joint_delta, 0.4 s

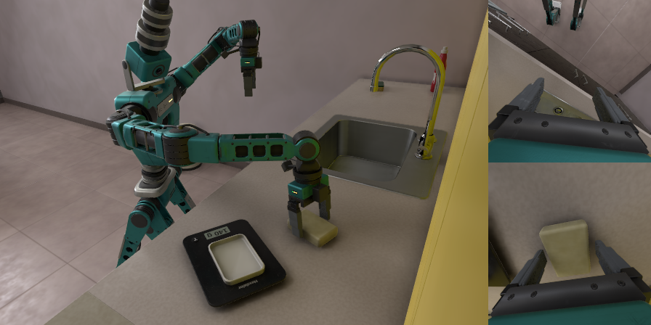R joints 98 40 -101 47 -88 84 -131, 609 -417 970, 10 -10 -99, 68 73 0, 94. L joints 128 31 -96 96 124 -100 66, 395 110 1168, 0 0 -100, 0 100 0, 94. Torso joints 178. Camera 559 -1098 1508, -15 87 -47, 99 14 -5

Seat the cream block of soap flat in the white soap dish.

R500498501496501500498472
